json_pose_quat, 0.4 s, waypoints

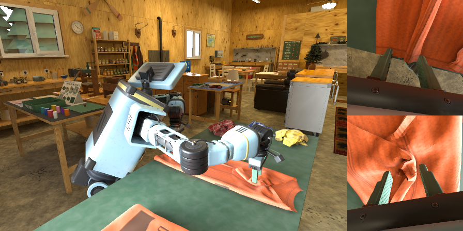R 476 -544 853, 11 8 -99, -86 -50 -14, 49. L 304 -53 838, 8 5 -100, -86 -50 -9, 44. Base. Camera -153 -1132 1374, 36 89 -29, 92 -38 -2
{"right": {"position": [0.476, -0.544, 0.853], "rotation": [0.062, -0.864, 0.498, -0.031], "gripper": 0.049}, "left": {"position": [0.304, -0.053, 0.838], "rotation": [0.042, -0.865, 0.500, -0.021], "gripper": 0.044}, "base": [0.000, 0.000, 0.000]}

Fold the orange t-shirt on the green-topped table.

{"right": {"position": [0.483, -0.538, 0.849], "rotation": [-0.044, -0.865, 0.499, 0.029], "gripper": 0.052}, "left": {"position": [0.305, -0.052, 0.838], "rotation": [-0.009, -0.866, 0.501, 0.005]}}
